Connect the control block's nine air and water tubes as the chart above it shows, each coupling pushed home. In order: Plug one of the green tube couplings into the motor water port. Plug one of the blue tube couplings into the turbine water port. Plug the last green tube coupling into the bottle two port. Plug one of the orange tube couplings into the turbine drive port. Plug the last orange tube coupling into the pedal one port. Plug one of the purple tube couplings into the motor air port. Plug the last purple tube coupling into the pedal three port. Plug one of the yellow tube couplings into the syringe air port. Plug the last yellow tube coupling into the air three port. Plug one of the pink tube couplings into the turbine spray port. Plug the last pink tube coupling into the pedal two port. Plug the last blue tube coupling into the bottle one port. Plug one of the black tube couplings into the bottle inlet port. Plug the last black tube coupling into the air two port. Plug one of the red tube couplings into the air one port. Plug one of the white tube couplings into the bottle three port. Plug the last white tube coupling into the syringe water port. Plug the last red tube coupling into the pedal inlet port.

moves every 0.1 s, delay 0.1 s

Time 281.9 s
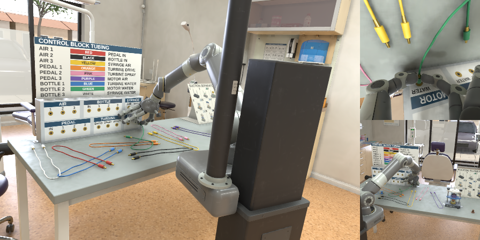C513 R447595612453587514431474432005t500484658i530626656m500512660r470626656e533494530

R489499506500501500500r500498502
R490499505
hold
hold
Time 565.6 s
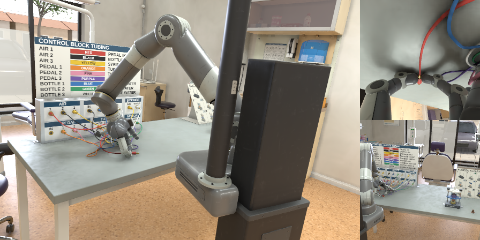C513 R451605521540590516488488599006t500484657i530626656m500513660r470620661e489476477

Rr500492506
Ri500493506r500492506
Ri500493506r500492505
Ri500501499r500504497
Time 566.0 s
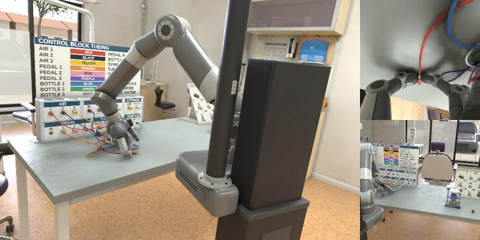C513 R451605521540590516488488599005t500484657i530625656m500513661r470610668e489476477

Rr500513490
hold
Rt500515491r500511491
Rm500473482
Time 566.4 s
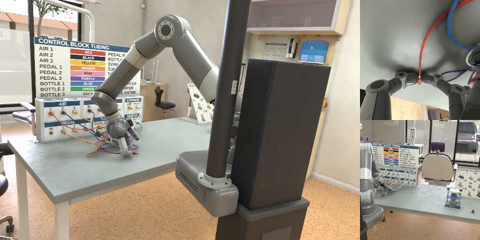C513 R451605521540590516488488599005t500484657i530627654m500513661r470623659e489476477

hold
hold
hold
hold
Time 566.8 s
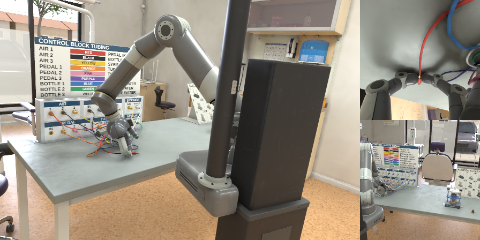C513 R451605521540590516487489599005t500484657i530627654m500513661r470626656e489476477

hold
R501501500
R501497500
R499486500499498499500
R496475500499495500500
R487466499499486500500
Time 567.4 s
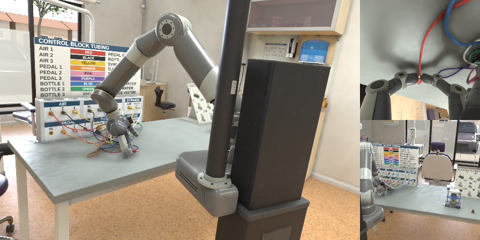C513 R450597521539590517481489598005t500484657i530627655m500512661r470626656e491474476

R477461498498476499500
R467463497497466498500
R460469496497458498500
R455479494498455498500
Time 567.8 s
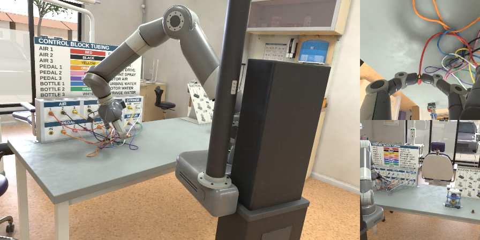C513 R434582520527591533431494572005t500484657i530627655m500512661r470626656e496469471

R453489492499455498500
R451496491499455497500
R451499490499456497500
R452500490499456497500
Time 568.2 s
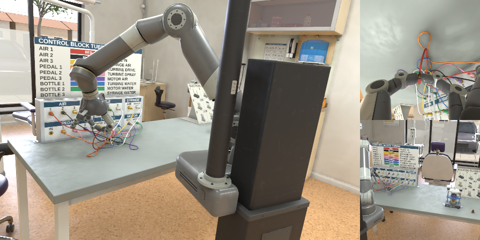C513 R414580516508591542402499520005t500484657i530627655m500512661r470626656e494470470

R452501490500455497500
R451501491500455498500
R452502491501456498500
R455507497501462499500
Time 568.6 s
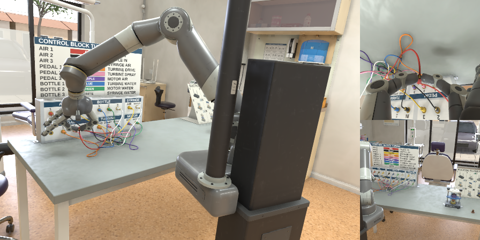C513 R390581510482591538416506446005t500484657i530627655m500512661r470626656e491473474

R458514504501470500500
R465524514500482500500
R472529520500492501500
R479525520500497501500
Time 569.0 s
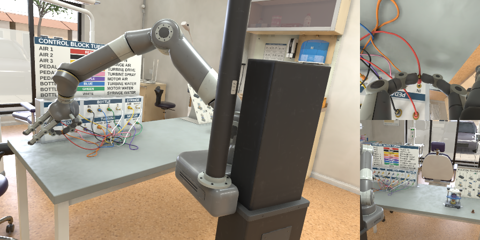C513 R376590515475591534431507428005t500484657i530627655m500512661r470626656e482484482

R485517517
R491509512
R496504507
R499501503
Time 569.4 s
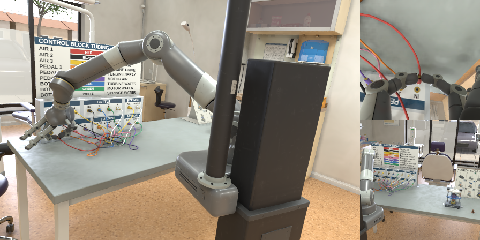C513 R371594520474591533431507428005t500484657i530627655m500512661r470626656e478491484

R500500501
hold
hold
R498500503
R496500506500501500500
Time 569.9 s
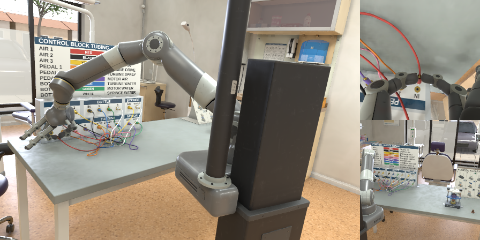C513 R371594520474590534431507428005t500484657i530627655m500512661r470626656e478491485

R493500509
R490500511500501500500
R489500512
R490500511499501500500
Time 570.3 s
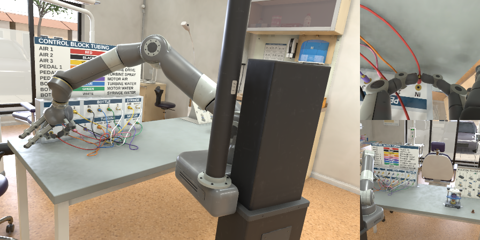C513 R367594525475591534430507429005t500484657i530627655m500512661r470626656e475496486

R492500509
R494502507
R495502506
R495501505
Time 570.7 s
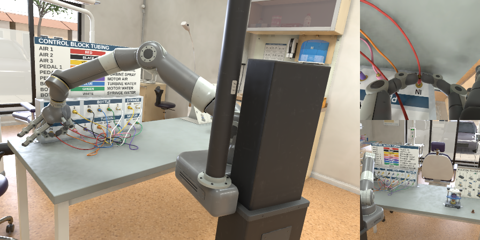C513 R363595528475591533430506429005t500484657i530627655m500512661r470626656e472501487

R496500505
R496499507
R495499508
R495500509
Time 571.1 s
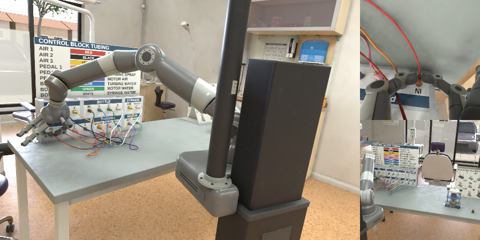C513 R362595530475591533430506429005t500484657i530627655m500512661r470626656e471503488

R495499510
R494499512
R494499512
R496501510
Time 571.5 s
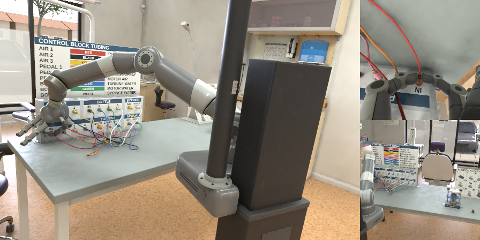C513 R361595531475591533430506429005t500484657i530627655m500512661r470626656e470505488

hold
R497500510
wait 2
R497500507
R499500505
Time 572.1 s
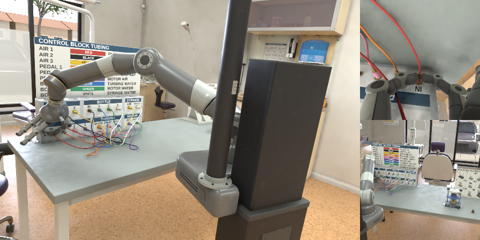C513 R361595531475591533430506429005t500484657i530627655m500512661r470626656e470505488

R500500503
R501500501
R501500501
hold
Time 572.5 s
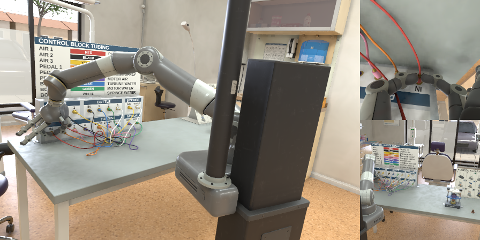C513 R361595531475591533430506429005t500484658i530627655m500512661r470626656e471504488

hold
Rt500493501i500498502m500509499r500499501
Rt500485502m500517498
Rt500483502m500519498
Rt500484501m500513500
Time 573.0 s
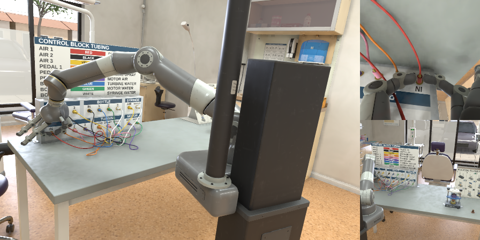C513 R361595531475591533430507429032t500472659i530625657m500527659r470625657e471504488

Rt500490499m500502501
Rm500497501
hold
Rt500499500
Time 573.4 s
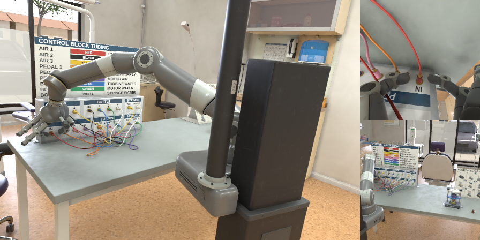C513 R361595531475591533430507429038t500465657i530625657m500526660r470625657e471504488

Rt500502500
Rt500504501
Rt500505501
Rt500505501
Rt500504500
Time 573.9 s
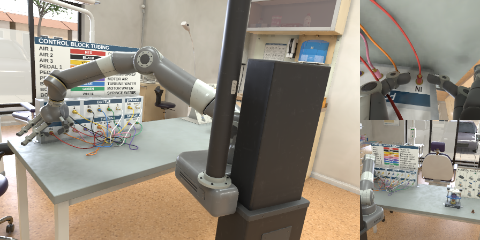C513 R361595531475591533430507429034t500469658i530625657m500526660r470625657e471504488

Rt500504500
R500499499500500500500
R501496498t500503500
R503492494
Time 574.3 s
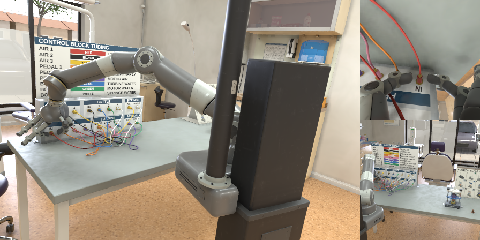C513 R361595531475591534429507429030t500472658i530625657m500526660r470625657e471503488

R505488488
R507486480
R510486472
R514484466t500500499
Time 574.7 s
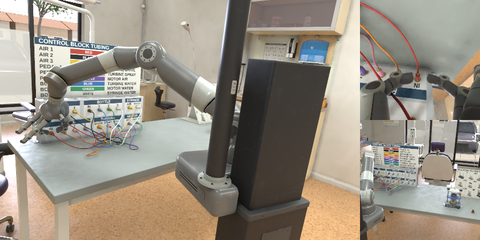C513 R363590524475591533430506429029t500474658i530625657m500526660r470625657e475495484

R518479464t500499499e517471486
R522474470t500499500
R528471482500501500500
R533469496500501501500t500499500
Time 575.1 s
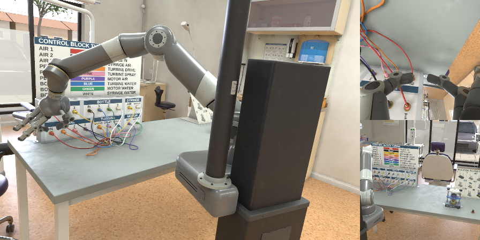C513 R374578510474590534429506430029t500473658i530625657m500526660r470625657e484481478

R538467510500500502500t500499500
R541467519501500502500
R542467522501501502500
R541467522500501502500
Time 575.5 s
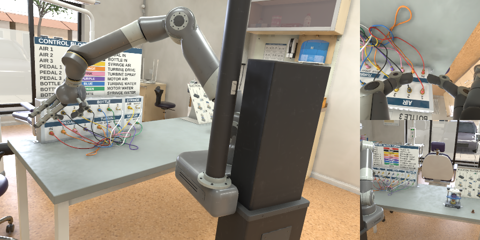C513 R389565515471589536429505430030t500472658i530625657m500526660r470625657e503466477

R541467523500501502500
R542467524501500502500
R542467523501500502500
R542467523501501502500
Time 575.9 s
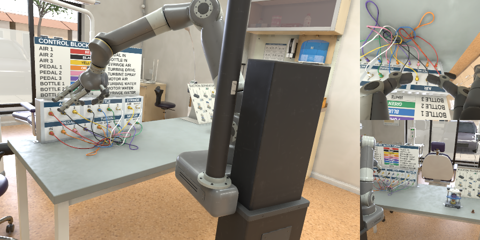C513 R407550525466587537429502430030t500472658i530625657m500526660r470625657e522457472

R541467523501501502500
R540468522501501502500
R538469520501501502500
R531475517500501502500
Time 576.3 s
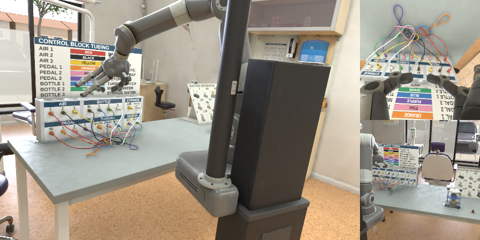C513 R425536535463585539428501430030t500472658i530625657m500526660r470625657e536452462

R521483512500500501500
R512491508500500500500
R504497503
R501499501
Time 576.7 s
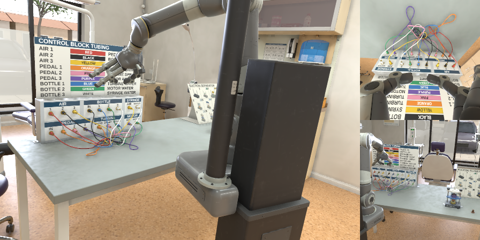C513 R433529540462584539428499430030t500472658i530625657m500526660r470625657e540451459

hold
hold
hold
hold
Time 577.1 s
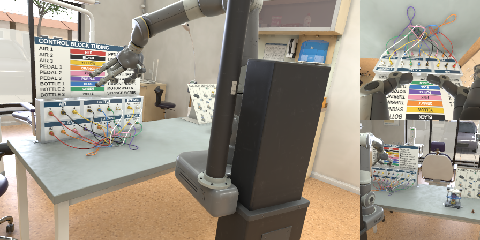C513 R434529540462584539428500431030t500472658i530625657m500526660r470625657e540451459

hold
hold
hold
hold
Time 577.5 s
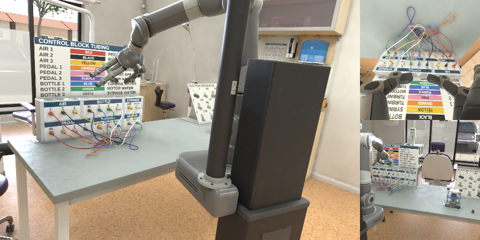C513 R433529540462584539428500431030t500472658i530625657m500526660r470625657e540451459

done
